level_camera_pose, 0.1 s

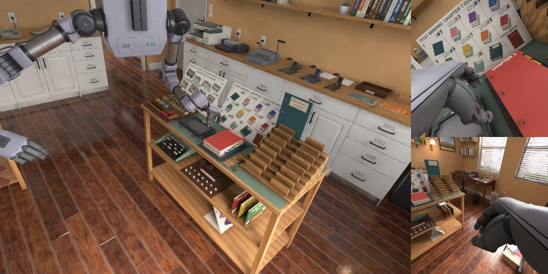R -528 560 649, 33 85 41, 90 -15 -41, 14, tips 15 32 125, 22 62 125, 5 61 126, -11 40 66, -27 37 60. L 113 756 1260, 7 100 -2, -77 5 -64, 63, tips 15 -8 124, 24 -85 125, 5 -87 125, -11 -40 66, -27 -38 59. Base. Camera 867, 5 56 82, 100 -8 0
R368640412533585541590485459014t500500500i500500500m500500500r500500500l500500500 L528689565507600498423505436063t500500500i500500500m500500500r500500500l500500500 B500500500

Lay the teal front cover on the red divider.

L533684566505597522406512467043t500489500i499510500m500511500
